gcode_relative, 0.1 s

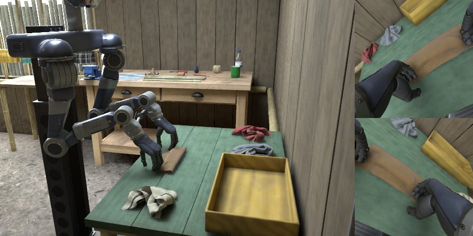R 362 -88 19, -12 7 -99, 99 1 -12, 31, tips 15 24 125, 21 69 126, 4 70 125, -13 70 121, -27 72 110. L 364 108 18, -11 -6 -99, -99 1 11, 31, tips 15 -24 124, 21 -69 126, 4 -70 125, -13 -70 122, -27 -71 109. Base. Camera 776 -1149 580, -26 92 -30, 97 26 -2

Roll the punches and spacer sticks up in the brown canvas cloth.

T1 G91 G1 X-3.0 Y0.2 Z0.0 A0.0 B0.0 C0.0 S31.3
T2 G91 G1 X-3.2 Y0.2 Z0.1
